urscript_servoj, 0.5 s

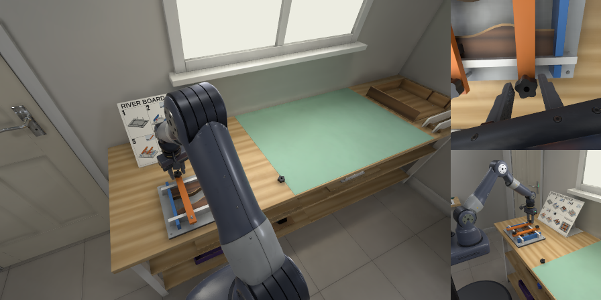R joints -8 51 75 1 54 -5, 574 75 860, 0 1 -100, -23 97 1, 39. Torso joints 496. Base. Camera 15 119 1524, 64 -30 -71, -42 -91 0
servoj([-0.1406, 0.8846, 1.3106, 0.0118, 0.9446, -0.0958])
rq_move(165)
set_torso([0.496])
set_base([0.000, 0.000, 0.0000])

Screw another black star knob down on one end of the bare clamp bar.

servoj([-0.1412, 0.8877, 1.3060, 0.0127, 0.9505, -1.1683])
set_base([0.000, 0.000, -0.0001])
